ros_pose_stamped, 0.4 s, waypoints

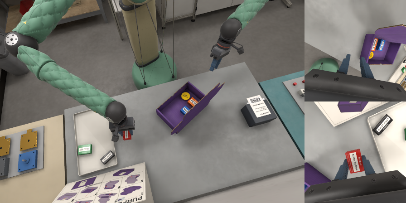R 738 -569 958, 16 -8 -98, -44 -90 0, 39. L 703 11 1010, 20 -34 -92, 15 -92 37, 30. Base. Camera 1020 -512 1802, -39 16 -91, 53 84 -8
right_pose: {position: {x: 0.7385, y: -0.5690, z: 0.9577}, orientation: {x: 0.970, y: -0.227, z: 0.090, w: 0.021}}
right_gripper: {position: 0.0385}
left_pose: {position: {x: 0.7028, y: 0.0108, z: 1.0102}, orientation: {x: 0.975, y: 0.092, z: 0.084, w: 0.182}}
left_gripper: {position: 0.0304}
base: {forward: 0.0000, left: 0.0000, turn_left: 0.000}

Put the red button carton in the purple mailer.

right_pose: {position: {x: 0.7333, y: -0.4243, z: 0.9760}, orientation: {x: 0.992, y: -0.092, z: 0.089, w: 0.009}}
right_gripper: {position: 0.0289}
left_pose: {position: {x: 0.7030, y: 0.0109, z: 1.0100}, orientation: {x: 0.975, y: 0.092, z: 0.085, w: 0.182}}
